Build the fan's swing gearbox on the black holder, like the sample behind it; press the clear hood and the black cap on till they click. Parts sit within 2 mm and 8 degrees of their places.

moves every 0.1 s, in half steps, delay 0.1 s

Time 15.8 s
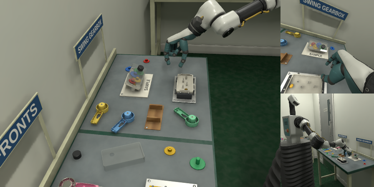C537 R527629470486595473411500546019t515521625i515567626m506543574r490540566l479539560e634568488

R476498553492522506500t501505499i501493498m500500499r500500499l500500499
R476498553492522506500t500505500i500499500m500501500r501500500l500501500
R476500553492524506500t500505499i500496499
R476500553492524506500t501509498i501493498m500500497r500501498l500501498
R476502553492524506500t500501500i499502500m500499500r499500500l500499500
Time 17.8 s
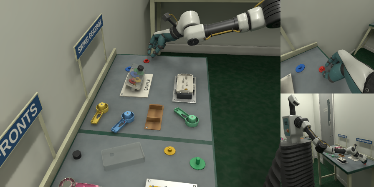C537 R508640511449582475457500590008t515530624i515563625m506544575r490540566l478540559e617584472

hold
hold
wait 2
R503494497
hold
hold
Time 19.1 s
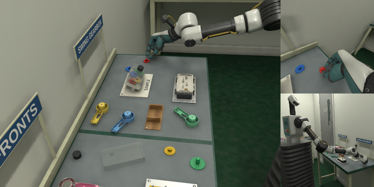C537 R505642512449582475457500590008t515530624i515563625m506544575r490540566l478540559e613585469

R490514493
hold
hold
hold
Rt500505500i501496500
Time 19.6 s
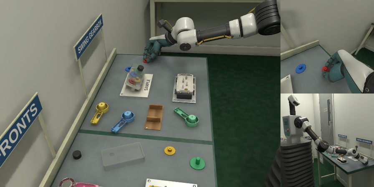C537 R503646511449582475457500590008t515530624i515563625m506544575r490540566l478540559e609587465

hold
Rt500505500
Rt500505500i500496500
R502498499i500496500
Rt500502499i500498499
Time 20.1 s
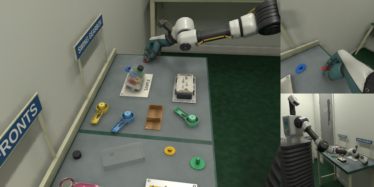C537 R503646511449582475457500590001t516535625i516559626m506544575r490540566l478540559e609587465

Rt500507497i501494497m500500498r500500498l501500499
Rt501512495i502489495m500500497r500500497l501500497
Rt501514495i502487495
Rm500500497r500500497
R501496496t500509497i501491497m500500497r500500497l500500498
Rt500505498i501494498m500500497l500500498
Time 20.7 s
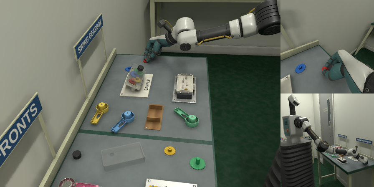C537 R503646511449582475457500590001t516535624i516559625m506544571r490540563l479540557e609587465

Rm500500497r500500497l500500498
R501492496m500500497l500501498
R503474497m500500497r500501498
R505454491
R518442466
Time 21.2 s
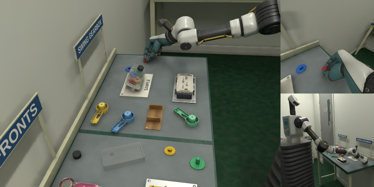C537 R503644510449582475457500590002t516535624i516559625m506544566r490540559l478541553e610586466

R534444435
R548454408t500507498m500500499r500501499l500500499
R555466393t500508498i501492498
R557476384t500510497i501491497m500501498r500501498l500501498
R557482384t500511497i501489497m500501498r500501498
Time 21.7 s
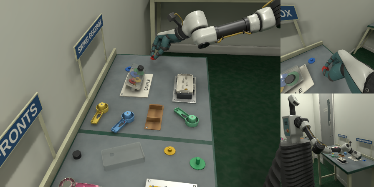C537 R512634493449582476457500591001t516535624i516559625m506544565r490541558l478541553e626585473

R556486383t501512497i502488496
R557490384t501513496i502486495m500500499r500501499
R558492382
R557492384
R554494387
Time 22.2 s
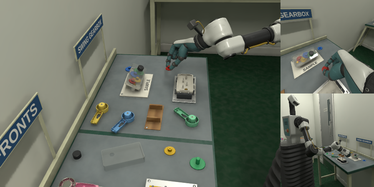C537 R526631466448582476458500591001t515536624i516559626m506545563r490543556l478542551e640591467

R550498394500500500500
R538510422
R523518451
R509516478t501512496i502488496
R502508492t500507497i501492497m500500499
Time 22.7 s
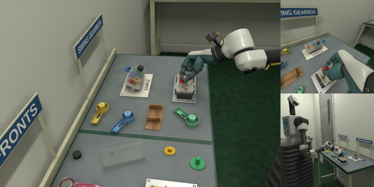C537 R536633447448582476458500591001t515536624i516559625m506545563r490543556l478542551e650602445

Rt500505498i501494498m500500501
Rr500500501l501500501
hold
Rm500500501
R499498498
R497500497
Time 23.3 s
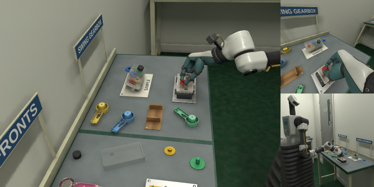C537 R536634446448582476458500591002t515535624i516559625m506545564r490543557l479542552e651603443

hold
hold
hold
R499500498
R498502499
R498508499
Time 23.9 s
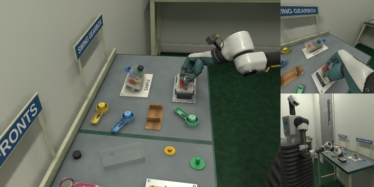C537 R535634446448582476458500591002t515535624i516559625m506545564r490543557l479542552e651603443

R499514498
R499516498
R499514498
R501510498
R501508498
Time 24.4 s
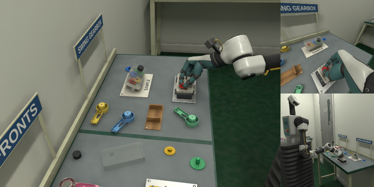C537 R535638446448582476458500591002t515535624i516559625m506545564r490543557l479542552e650603442

R501504498
Rt500506499l500499501
Rt500508498i501492497l500499500
Rt500509498i501491497m500500499r499500499l500500499
Rt500510497i501489496
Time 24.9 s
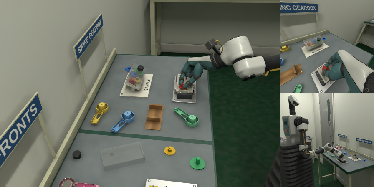C537 R535638446448582476457500590001t516536624i516560625m506545564r490542557l478541552e651603442

Rt500509497i501490497
Rt500504498i501495498m500500502r500500503l500500502
R499500498t499498500i500501500m500499508r500499504l501497505
Rt499496500i500503500m500499506r500498508l501498505
Rt499495501l500499503
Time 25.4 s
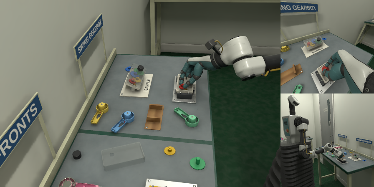C537 R535638446448582476457500590001t516535624i516560625m507544568r490542560l478540555e651603442

Ri499503501m500500502r500499505l500500502
Rt499494501m500500502l500500502
R501498498m500500502
R499490498500498500500t498489501i500503499m500500502l501500502
R499474496500494500500t498488501m500500502
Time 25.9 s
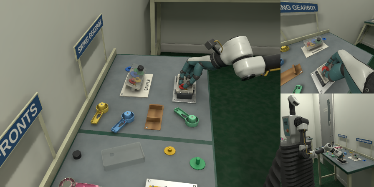C537 R535638446448582476458500591005t516534624i515563626m507544572r490540566l478539558e651603442

R494468484500486500500t498488501
R489474467499474502500t500499500i500501500m499500501
R482486449499462502500t501504500
R476492434499458502500
R474494427499456502500
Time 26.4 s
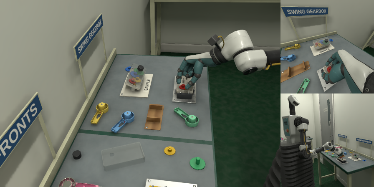C537 R533634439453582466441500581014t515526624i515566625m506544574r490540566l479539559e650603444

R472496425498456501500
R472498425498456501500
R472498425498456501500
R474500426500456500500
R474498426500454500500
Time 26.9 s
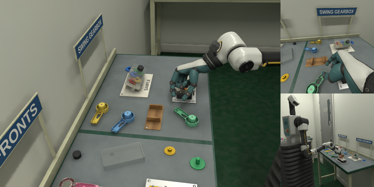C537 R527633421468581450416500555012t515527625i515566625m506544574r490540566l479539559e644605437

R474498426498456499500
R472500425498456501500
R472502425498456501500
R473502423499456502500
R474502426498456499500
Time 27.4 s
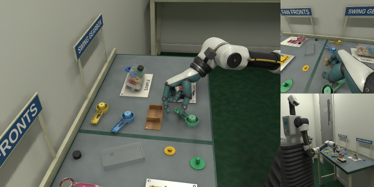C537 R521634403488580441402500521012t515527625i515566625m506544574r490540566l479539559e632607431

R474506426498456499500
R473510429498456499500
R478516435500458500500
R482520449500462500500
R491522468498470499500
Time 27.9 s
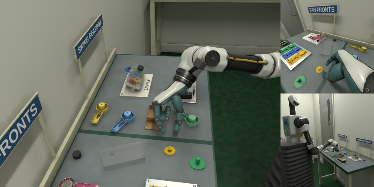C537 R516637386509579440401501485012t515527625i515566625m506544574r490540566l479539559e617606423

R496518486498482499500
R501508498500492500500
R502500499
hold
hold
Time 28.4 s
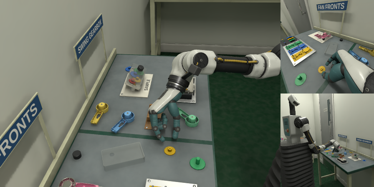C537 R515641384517579441403501474012t515527625i515566625m506544574r490540566l479539559e610604422

hold
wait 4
R503504490
R501512482
R501520475
R502522478
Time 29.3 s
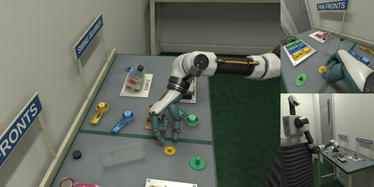C537 R515642382517579440403501474012t515527625i515566625m506544574r490540566l479539559e611604421

R503520482
R503514488
hold
R503500497
Rt500505500i500496500
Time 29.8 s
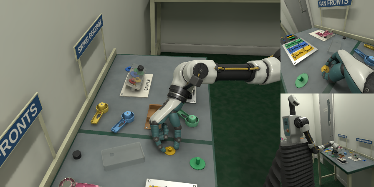C537 R516646379517579441403501474012t515527625i515566625m506544574r490540566l479539559e611604417

hold
Ri500496500
Rt499505500i500496500
Rt499505500i500496500
Rt499505500i500495500
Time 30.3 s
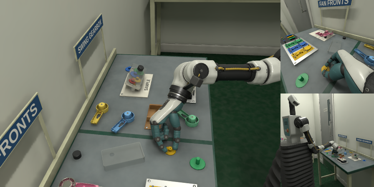C537 R516646379516579441403501474005t516532625i516562625m506544574r490540566l479539559e611604417

Rt499503499i500497499
Rt500509497i501492497m500500499r500500498l500500499
Rt500514495i502487495m501500497r500500497l500500497
Rt501516495i503485495l501500497
Rm500500497r500500497
Rm500500497r500500497l501501498
Rm500500497l500500498
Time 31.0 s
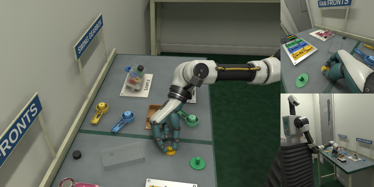C537 R516646379516579441403501474004t516533625i517561626m506544571r490540563l479539556e611604417

Rm500500497r500500497l500500498
Rm500500497l500500498
Rm500500497r500501497l500501498
R501490498
R500472500500504500500m500500497r500501498l500501498
R498452506499514502500t500513495i501487495r500501498
R495442517499526502500t500508497i500492497m500501498
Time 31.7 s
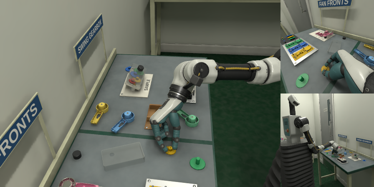C537 R516645379516579440403501475004t516534625i517561626m507544565r490541558l478541552e611605417

R495444532500536500500t500507498i500493498r500502499l500501500
R493452546500542500500m500500501r500501500
R495466559500542500500t501508498i501492498
R497474566500542500500t501510497i501491497m500500501
R502480570502542501500t501508498i501492498
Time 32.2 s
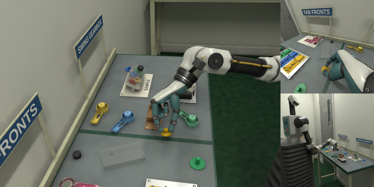C537 R513634387499579438400500503004t515533625i516561626m507544564r490542557l478542552e618606419

R509486569502542501500
R513490569500542500500t501509497i501491497
R517490570500542500500t501511496i501489496m500500499r499501499
R519492570500544500500t501512496i501488496
R522494567500542500500t501514496i502486496l500500499
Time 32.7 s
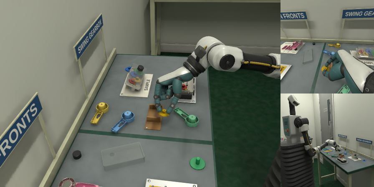C537 R514631405478579443407501537005t515533625i516561626m507545564r490542557l478542552e627608425

R524496568500542500500t501516495i502485495
R526496566502542501500
R529496565502544501500
R529496563500544500500
R534496562500542500500
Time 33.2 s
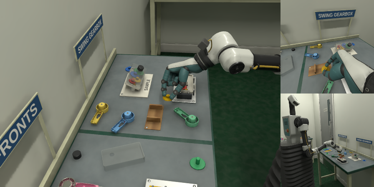C537 R519630422459579454426500567004t515533625i515561626m507544563r489543556l478542551e637607430

R536498563500542500500
R541498560502542501500
R541498558500544500500
R544500555500542500500
R547500552500542500500
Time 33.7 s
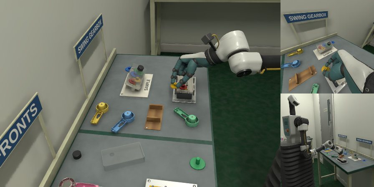C537 R528630438446579471453500588004t515533625i515561626m507544563r489543556l478542551e645606434

R550502544502542499500
R550504536501542498500
R539508522500534500500
R524514509500524500500t501513496i502487496
R510516501500514500500t501509497i501491497
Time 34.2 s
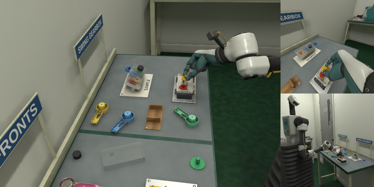C537 R539631449439579490485500599004t515533625i515561626m507544563r489543556l478542551e651605434

Rt501507498i501493498l501500501
Rm500500501r500500501
Rl501499501
Rm500500502r500499501l501499501
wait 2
R499498498
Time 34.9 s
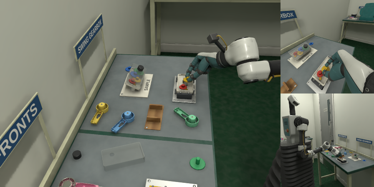C537 R540633449439579494491500600005t515533625i515561626m507544565r490542557l479541552e651606432

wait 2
R496500499
R494504498
R495508496
R499512498
R501514498
R501514498
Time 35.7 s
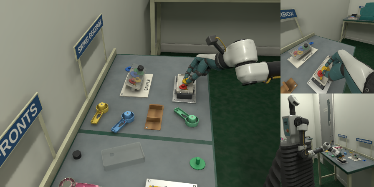C537 R539635449439579494491500600005t515533625i515561626m507544565r490542557l479541552e650606431

R499510498
R499508498
hold
hold
Rt500508498i501492498r500500501
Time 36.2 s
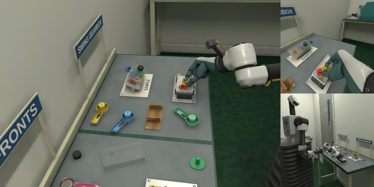C537 R539637449439579494491500600005t515533625i515561626m507544565r490542557l479541552e651606431

Rt500505498i501495498m500500502r500500502l500500502
Rt500500499i500500499m500499505r500499504l501498503
Rt500496500i500503500r501497505l500500504
Rt500496500m500498505l500499503
Rt499495500i499503500m500499504r500499503
Ri499502500r500500502l500500502
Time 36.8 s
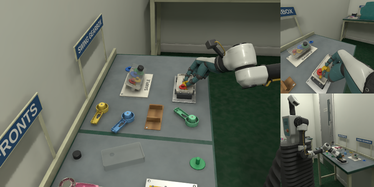C537 R539638449439579494491500600008t515530624i516564626m507543571r491539563l478540557e651606431

R501496498i499502500
R501492498t500496500i499506500m499501501r500500502l500500502
R498476501500498500500t500497501m499501501r500501501
R489460507502494501500i500503500r500501501l501499501
R466460530502488501500
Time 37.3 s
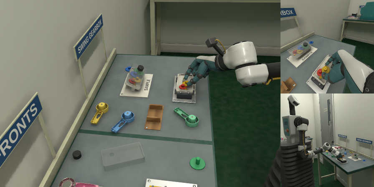C537 R539635450439579494490500600016t515525624i514569625m506543574r490540565l478539559e651606431

R440470555500482500500i500499500m500500501
R420482574501478498500i500499500
R413488581501478498500
R413494581500478500500
R413496581500476500500
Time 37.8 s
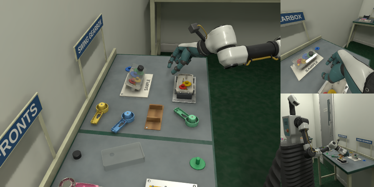C537 R523630464441579484475500597016t515525625i515569625m506543574r490540566l479539559e640600452

R413500581500476500500
R413500581502478501500
R416502579502478501500
R418506578502478501500
R425510571500480500500
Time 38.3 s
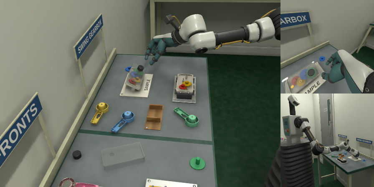C537 R503631483445579473456500590016t515525625i515569625m506543574r490540566l479539559e623591465

R434516562500482500500
R449524545500484500500
R463532533502486501500
R478534518502490501500
R489530507502494501500
